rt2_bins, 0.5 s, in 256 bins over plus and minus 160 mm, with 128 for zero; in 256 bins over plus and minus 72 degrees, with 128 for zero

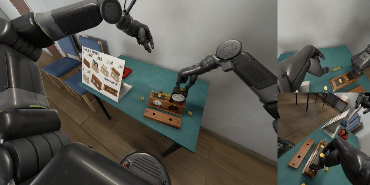R 487 -38 984, -22 1 -97, -3 100 1, 4, tips 16 33 124, 16 59 125, 7 45 63, -10 43 56, -22 42 51. L 540 161 1143, 0 -55 -84, -100 0 0, 16, tips 15 -25 124, 15 -69 126, 7 -43 74, -10 -40 66, -22 -39 59. Base. Camera 100 32 1347, 59 27 -76, 39 -92 -3

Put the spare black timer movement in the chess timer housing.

0 128 128 120 128 128 128 255 128 128 128 128 128 128 128 128 128 128 128 128 128 128 128 128 128 128 128 128 128 213 128 128 128 128 128 128 128 128 128 128 128 128 128 128 128 128 128 128
